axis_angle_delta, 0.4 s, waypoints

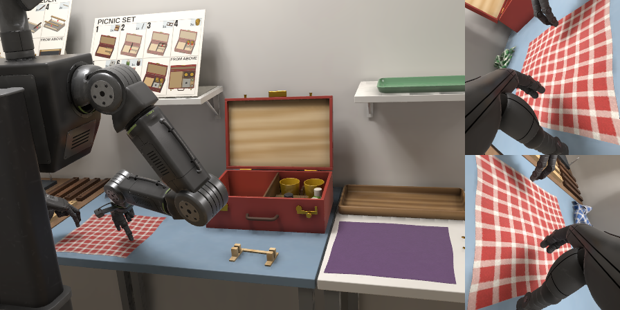R 283 -47 846, 15 -11 -98, 67 74 2, 75, tips 12 -4 104, 20 83 105, 5 83 105, -8 34 56, -18 33 50. L 288 169 847, 16 9 -98, -66 75 -4, 75, tips 12 5 104, 20 -83 106, 5 -83 105, -8 -34 56, -18 -33 50. Base. Camera -907 -795 1468, 91 31 -29, 29 -95 -8

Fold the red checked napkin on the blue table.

right position: 4.0 -1.6 -0.6; rotation: 0.18 0.14 -0.97 29.4; gripper: 7.5; thumb: 0.0 0.0 0.0; index: 0.0 0.0 0.0; middle: 0.0 0.0 0.0; ring: 0.0 0.0 0.0; little: 0.0 0.0 0.0
left position: 3.7 0.3 -0.6; rotation: -0.16 0.17 0.97 29.2; gripper: 7.5; thumb: 0.0 0.0 0.0; index: 0.0 0.0 0.0; middle: 0.0 0.1 0.0; ring: 0.0 0.0 -0.1; little: 0.1 0.0 0.0
base: 0.0 0.0 0.0
